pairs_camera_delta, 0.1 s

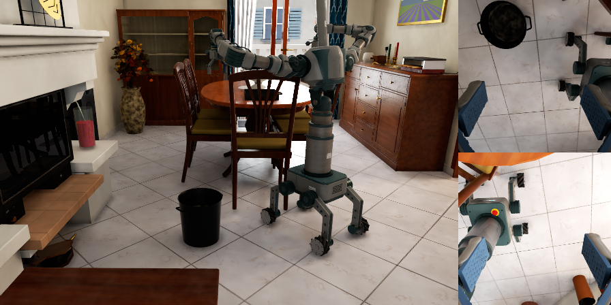R 604 -631 2431, 0 95 31, 81 -18 56, 96. L -70 -461 2059, 0 95 31, 81 -18 56, 96. Base. Camera 1194, 0 -95 -31

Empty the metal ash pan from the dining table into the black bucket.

R: position x=+0 y=+0 z=+1 rotation rx=+0.0 ry=+0.0 rz=+0.2 | L: position x=+0 y=+0 z=+1 rotation rx=-0.2 ry=+0.0 rz=+0.1 | base forward=-14 left=-28 turn_left=+6.8
